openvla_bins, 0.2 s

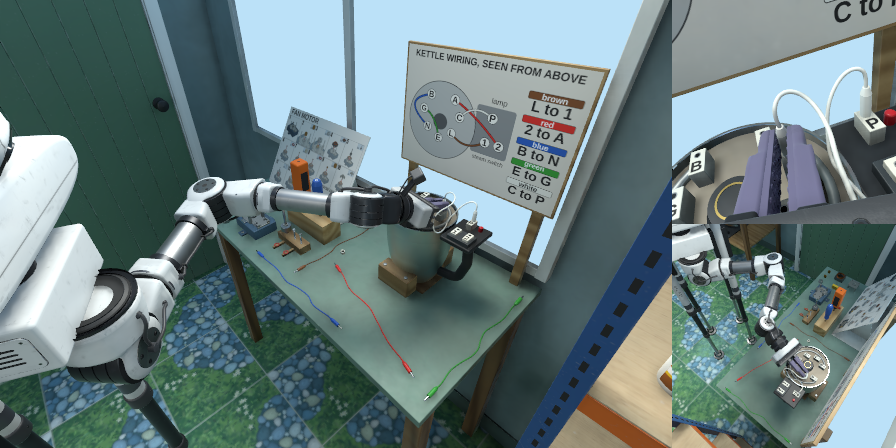R 246 -46 850, 83 -8 56, 52 50 -70, 7. Base. Camera 726, -5 -80 -60

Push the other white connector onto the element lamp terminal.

128 131 131 128 128 128 0 128 128 128
